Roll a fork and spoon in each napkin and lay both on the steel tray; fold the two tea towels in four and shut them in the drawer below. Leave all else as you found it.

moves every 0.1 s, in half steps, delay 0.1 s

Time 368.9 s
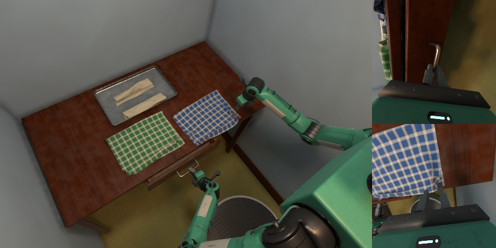C560 R596767435493599510582500557025e677737382 L529819358453556568532583454010e524739249

L524498466
L523498467
L523498467
L523496467
L524496466
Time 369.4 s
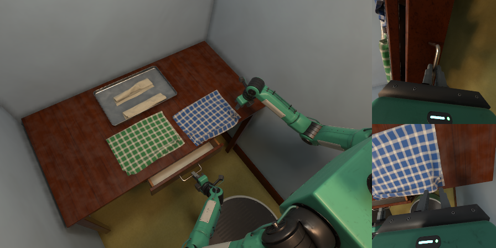C560 R596767435493599510582500557025e677737382 L533819351453557568532583454010e525739243

L524496466
L524496466
L523496467
L523496467
L523496467
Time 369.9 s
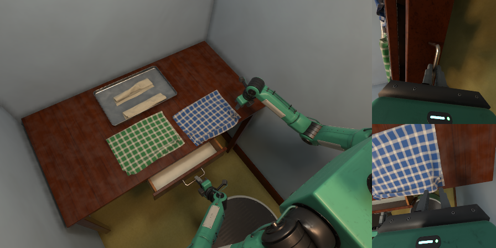C560 R596767435493599510582500557025e677737382 L537819346453557568532582453010e526739240

L524496466
L524496466
L523496467
L523496467
L523496467
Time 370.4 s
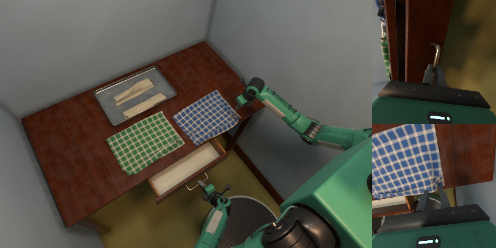C560 R596767435493599510582500557025e677737382 L541819340453557568532582453010e527739235

L524496466
L522496464
L522496464
L521494466
L521494466
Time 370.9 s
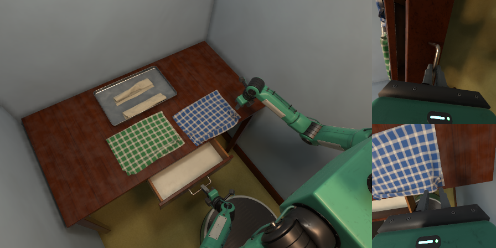C560 R596767435493599510582500557025e677737382 L545819334453557568532582453010e529738231

L521494466
L520494468
L518494474
L514494480
hold
